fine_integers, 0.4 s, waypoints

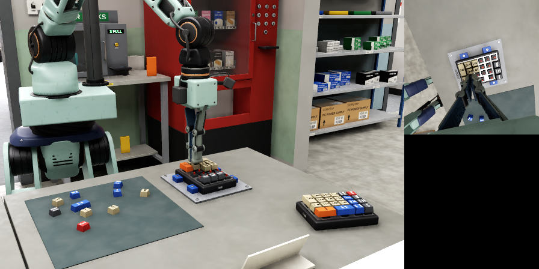R 490 264 64, 0 0 -100, 99 14 0, 3. Camera 1341 -91 385, -88 38 -28, 40 92 0
48966,26357,6376,20574,23717,6,257

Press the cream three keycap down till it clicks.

48960,26377,6058,20578,23710,9,608
